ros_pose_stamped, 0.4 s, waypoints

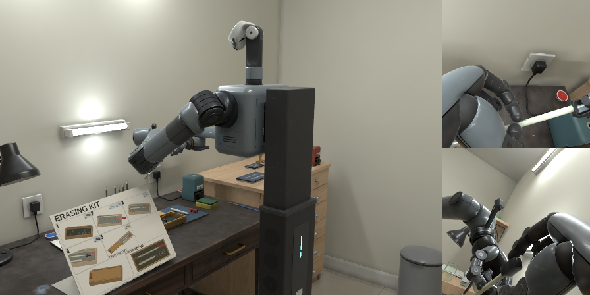R 631 -120 292, -8 89 -46, 13 46 88, 18, tips 17 22 123, 26 70 125, 6 44 75, -13 40 67. L 622 -42 245, -20 -76 -61, -93 -5 36, 0, tips 16 -36 108, 24 -52 110, 6 -45 63, -14 -43 56. Base. Camera -901 1301 696, 64 -75 -19, -76 -65 0
right_pose: {position: {x: 0.6309, y: -0.1195, z: 0.2916}, orientation: {x: -0.036, y: -0.852, z: -0.517, w: 0.071}}
right_gripper: {position: 0.0184}
right_thumb: {thumb_x: 0.0168, thumb_y: 0.0221, thumb_z: 0.1233}
right_index: {index_x: 0.0256, index_y: 0.0700, index_z: 0.1248}
right_middle: {middle_x: 0.0056, middle_y: 0.0439, middle_z: 0.0749}
right_ring: {ring_x: -0.0131, ring_y: 0.0402, ring_z: 0.0669}
left_pose: {position: {x: 0.6215, y: -0.0418, z: 0.2446}, orientation: {x: 0.701, y: -0.562, z: 0.180, w: 0.401}}
left_gripper: {position: 0.0000}
left_thumb: {thumb_x: 0.0164, thumb_y: -0.0361, thumb_z: 0.1077}
left_index: {index_x: 0.0244, index_y: -0.0524, index_z: 0.1102}
left_middle: {middle_x: 0.0056, middle_y: -0.0448, middle_z: 0.0627}
left_ring: {ring_x: -0.0136, ring_y: -0.0435, ring_z: 0.0560}
base: {forward: 0.0000, left: 0.0000, turn_left: 0.000}

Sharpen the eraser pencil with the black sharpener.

right_pose: {position: {x: 0.6300, y: -0.1157, z: 0.2963}, orientation: {x: -0.036, y: -0.853, z: -0.516, w: 0.071}}
right_gripper: {position: 0.0083}
right_thumb: {thumb_x: 0.0170, thumb_y: 0.0278, thumb_z: 0.1233}
right_index: {index_x: 0.0253, index_y: 0.0613, index_z: 0.1248}
right_middle: {middle_x: 0.0056, middle_y: 0.0440, middle_z: 0.0750}
right_ring: {ring_x: -0.0132, ring_y: 0.0403, ring_z: 0.0661}
left_pose: {position: {x: 0.6214, y: -0.0418, z: 0.2448}, orientation: {x: 0.701, y: -0.562, z: 0.181, w: 0.400}}
left_gripper: {position: 0.0005}
left_thumb: {thumb_x: 0.0203, thumb_y: -0.0463, thumb_z: 0.1027}
left_index: {index_x: 0.0234, index_y: -0.0405, index_z: 0.1013}
left_middle: {middle_x: 0.0056, middle_y: -0.0455, middle_z: 0.0625}
left_ring: {ring_x: -0.0136, ring_y: -0.0435, ring_z: 0.0561}
base: {forward: 0.0001, left: 0.0000, turn_left: 0.000}
